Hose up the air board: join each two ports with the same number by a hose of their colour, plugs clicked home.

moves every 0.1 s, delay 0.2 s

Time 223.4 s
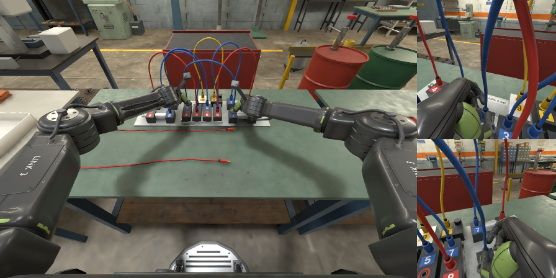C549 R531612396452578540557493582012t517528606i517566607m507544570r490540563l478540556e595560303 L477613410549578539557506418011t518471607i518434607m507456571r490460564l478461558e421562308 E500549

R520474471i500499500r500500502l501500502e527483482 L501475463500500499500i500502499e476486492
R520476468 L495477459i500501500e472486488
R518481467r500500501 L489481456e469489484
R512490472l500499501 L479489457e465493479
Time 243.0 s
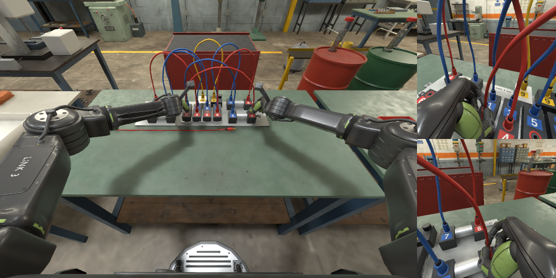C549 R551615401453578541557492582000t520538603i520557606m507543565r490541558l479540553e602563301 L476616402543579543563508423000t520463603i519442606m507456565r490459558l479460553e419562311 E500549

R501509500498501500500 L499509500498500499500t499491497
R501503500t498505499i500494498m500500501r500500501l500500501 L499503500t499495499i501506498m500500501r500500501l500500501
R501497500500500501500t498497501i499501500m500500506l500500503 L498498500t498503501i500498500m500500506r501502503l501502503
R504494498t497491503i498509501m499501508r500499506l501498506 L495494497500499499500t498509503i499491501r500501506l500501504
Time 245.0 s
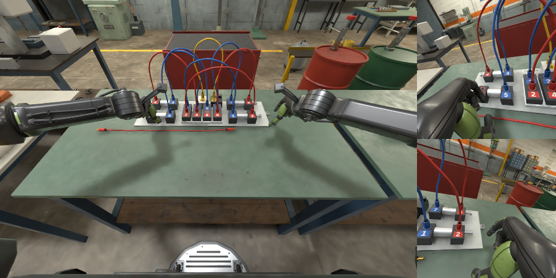C549 R566603370480596521539488591048t515504623i515590624m506544574r491540566l479539560e620549281 L446606370517596521546511412013t517473606i518433608m506456574r490460566l479461559e390547290 E500549

R496505497494493484500 L482506497493507514500e502491501
R496505497494493485500 L482506497493507515500
R496505497494493485500 L482507496493507515500
R496506497494493485500 L482507496493507514500
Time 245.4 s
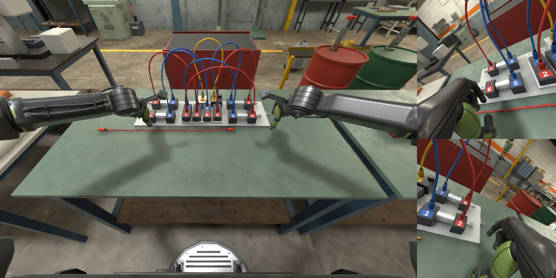C549 R566606369501599511526489596048t515504623i515590624m506544574r491540566l479539560e615546287 L438609368497599510533510406013t517473606i518433608m506456574r490460566l479461559e390544290 E500549

R496505496494493485500e484492515 L482507496493507514500
R496506496494493485500 L482506496493507515500
R496506497494493485500 L482507496493507515500
R496506497494494485500 L482507496493507515500
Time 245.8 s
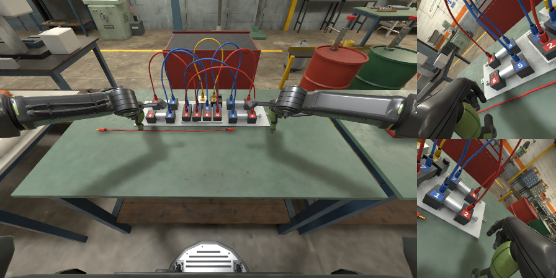C549 R565609368520598504515493599048t515504623i515590624m506544574r491540566l479539560e609543293 L430612367478598502522507403013t517473606i518433608m506456574r490460566l479461559e391543291 E500549

R496506496494494485500 L482507496493507515500
R496506496494493485500 L483507496494507514500e505497504
R496506496494493485500 L483508496494507514500e505497504
R497507496494493485500 L482507496493507515500
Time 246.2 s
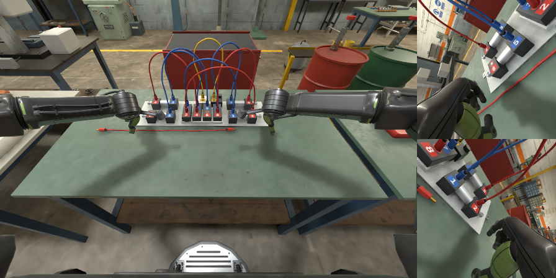C549 R564612366542591498504500600048t515504623i515590624m506544574r491540566l479539560e602542299 L421615365457590495511500401013t517473606i518433608m506456574r490460566l479461559e393542292 E500549

R497507496494493485500 L483507496493507515500
R497506496495494488500 L486507496494506512500e502507503
R498503497496496491500 L489505496496504508500e499511501
R499501498498498495500 L494501497498502504500
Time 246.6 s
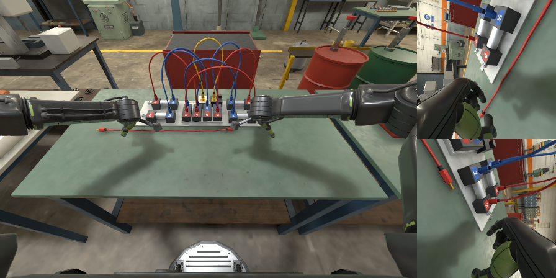C549 R563614365561579496495509600048t515504623i515590624m506544574r491540566l479539560e594542303 L413619364439579492501491400013t517473606i518433608m506456574r490460566l479461559e394543294 E500549

R500500498
hold
L501499499
hold
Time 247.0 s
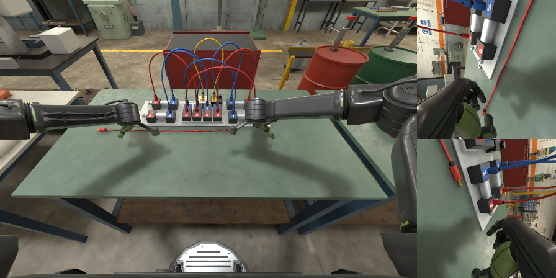C549 R563615365565576496494511599048t515504623i515590624m506544574r491540566l479539560e593542304 L411619363436576492500489401013t517473606i518433608m506456574r490460566l479461559e393544293 E500549

hold
B501504500
B505514500
B511527500
L496502501500500500500 B515539500
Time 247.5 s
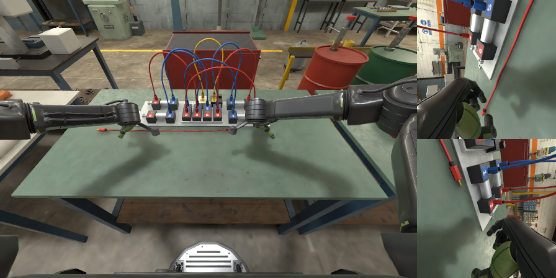C549 R563615365564577496494510599048t515504623i515590624m506544574r491540566l479539560e591542305 L411619364435576492500490401013t517473606i518433608m506456574r490460566l479461559e392544294 E500549

L494503501 B518548500
B519551500
B519549500
B516542500
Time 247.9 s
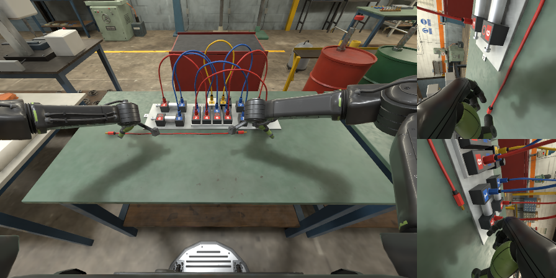C549 R563615365565576496494511599048t515504623i515590624m506544574r491540566l479539560e592542304 L411620363436576492500489401013t517473606i518433608m506456574r490460566l479461559e394545293 E500549

B512531500
B507517500
hold
hold
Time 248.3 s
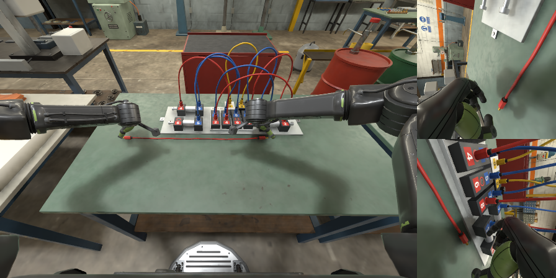C549 R565615364565576496494511599048t515504623i515590624m506544574r491540566l479539560e596542303 L413620363436576492500489401013t517473606i518433608m506456574r490460566l479461559e396544293 E500549

hold
hold
hold
hold
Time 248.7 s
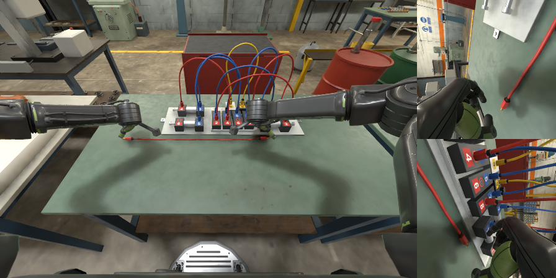C549 R563615365564577496494510599048t515504623i515590624m506544574r491540566l479539560e592542305 L411619363435576492500490401013t517473606i518433608m506456574r490460566l479461559e393544294 E500549

hold
hold
hold
hold
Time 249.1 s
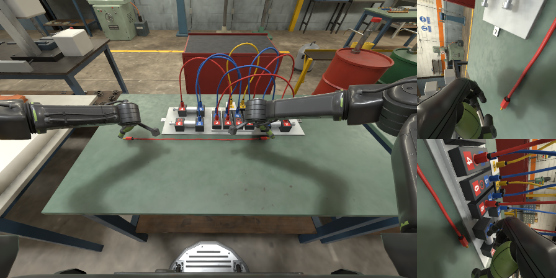C549 R563615365564576496494511599048t515504623i515590624m506544574r491540566l479539560e593542304 L412620363435576492500489401013t517473606i518433608m506456574r490460566l479461559e394544293 E500549

R498505494504500500500
R495512488508501500500
R494518484510501501500
R494522483509501501500
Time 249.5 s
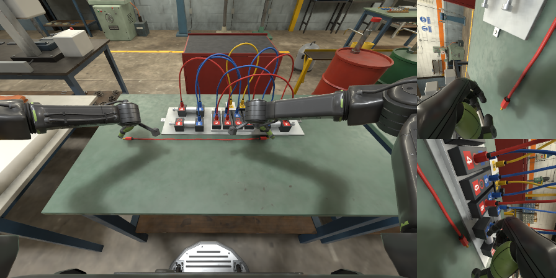C549 R562617363564576499494506600048t515504623i514590623m506544574r491540566l479539560e593543304 L411619363435576492500490401013t517473606i518433608m506456574r490460566l479461559e394544293 E500549

R495524486504500501500i504494502
R497525492499499501500i505489503
R498525495i506484503
R499525495i507481503
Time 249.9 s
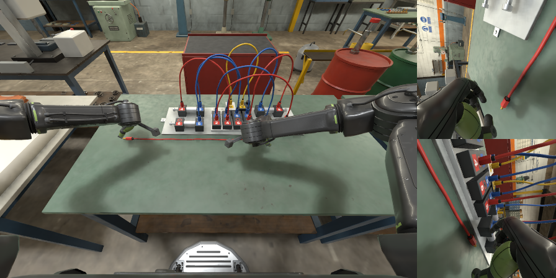C549 R561621361564576511497487599054t515504623i510601621m506544574r491540566l479539560e592548307 L411619364435576493500490401013t517473606i518433608m506456574r490460566l479461559e394545295 E500549

R499525492t499500500i508478503
R499524488i508475503
R499523482t499500500i509471503
R500521477
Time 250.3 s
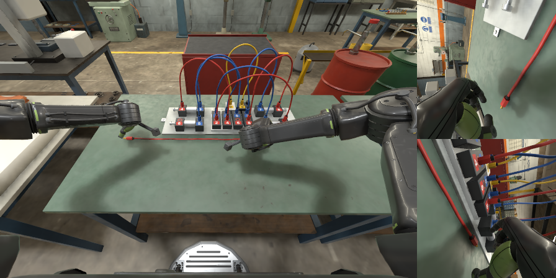C549 R561622361565575514498484599055t515504623i510604621m506544574r491540566l479539560e592549307 L412619364435576493500490401013t517473606i518433608m506456574r490460566l479461559e394545296 E500549

R502502481i500498500
R502502477i500500501
R503502480i500500501
R503501487t501500500
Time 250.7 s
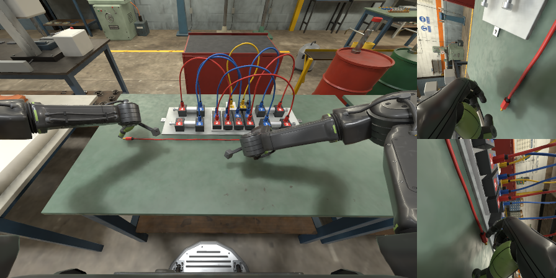C549 R560627351564577509496492600046t514504623i516586624m506544574r491540566l479539560e594549304 L412620363435576492500489401013t517473606i518433608m506456574r490460566l479461559e394544293 E500549

R502494494i501496500
R502488500497501500500t501502498i501498500
R503489507495501500500t501508492i499502500
R505495512493500500500t501512484
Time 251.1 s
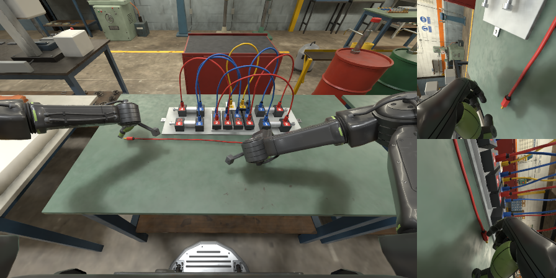C549 R561625347564577507495494600046t515504623i516586625m506544574r491540566l479539560e595548304 L411619363435576492500490401013t517473606i518433608m506456574r490460566l479461559e394544294 E500549

R506499515492500499500t501511486
R506499515492500499500t500509492i500501500
R504499511494500500500t501509497
R503499508496500500500t500505499
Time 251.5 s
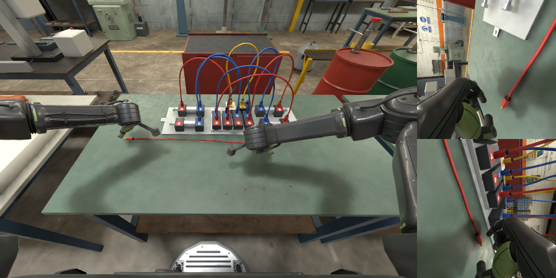C549 R563624353564576499496505600034t516518608i515589625m506544574r491540566l479539560e595546304 L411619363435576492500490401013t517473606i518433608m506456574r490460566l479461559e394544294 E500549

R502499504498499500500t500504500
Rt500499500
hold
hold
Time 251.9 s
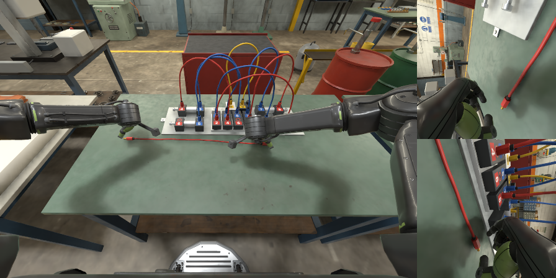C549 R564624356564576495495510599027t516524607i515590625m506544574r491540566l479539560e594545304 L411619363435576492500490401013t517473606i518433608m506456574r490460566l479461559e394544293 E500549

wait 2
R501500499t499497500i500496500
Rt500501499i501489500m500500498r499500498l500501498
Rt500501500i500494491m500500501r499500500l500501500
Ri501493483m500500501
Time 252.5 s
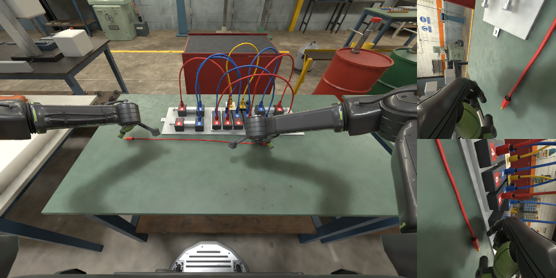C549 R564624356564576495495510599028t516521606i515585625m506544574r490540566l479539559e595546304 L411619363435576492500490401013t517473606i518433608m506456574r490460566l479461559e394544293 E500549

Ri501496485r500500501l500500501
Ri501493492
Ri501491498
Rt500499500i500495500
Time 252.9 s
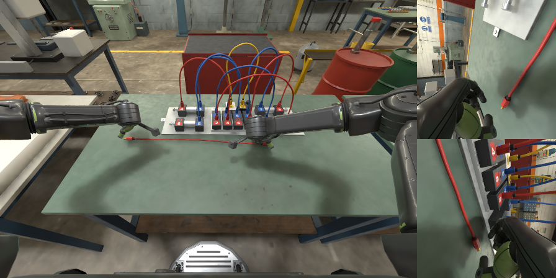C549 R564624356564576495495510599022t516523606i516576608m506544574r490540566l479539560e595546304 L411619363435576492500490401013t517473606i518433608m506456574r490460566l479461559e394544293 E500549

R501501500500504500500t500495500i501495500
R501504503500511500500t500501499i500496499m500500499r500500499l500500499
R501505505500513500500t500503500i500497500m500499500r500501500l500499500
R500503503500508500500m500499500r500500501
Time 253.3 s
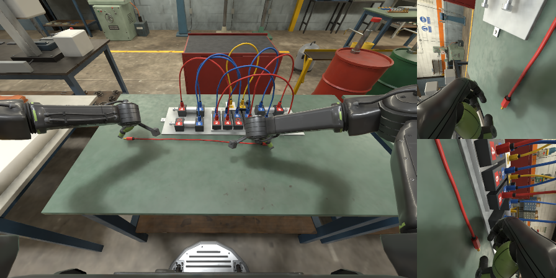C549 R564625356564576492500510599021t516520606i517568608m506544574r490540566l479539560e592547305 L411619363435576492500490401013t517473606i518433608m506456574r490460566l479461559e394544294 E500549

Rt501504500m500500501r500500501l501500500
Rt501503499i501496499m500501499r500500499
Rt501502500i500501500m500501500r500500499
R501500499500499500500i500501500 L501506499
